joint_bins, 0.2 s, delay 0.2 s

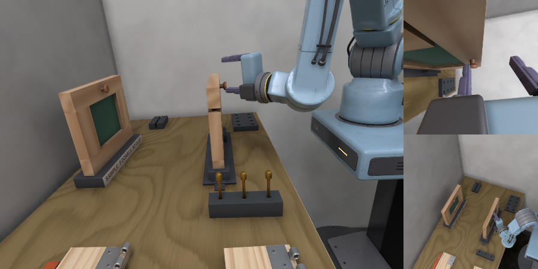R joints -47 38 -8 138 -127 97 54, 464 95 208, 75 -65 -6, 8 0 100, 64. Torso joints 530. Base. Camera 487 703 328, 10 -92 -37, -99 -7 -9

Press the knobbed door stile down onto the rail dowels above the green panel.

139 107 129 119 148 100 87 227 128 128 128 128
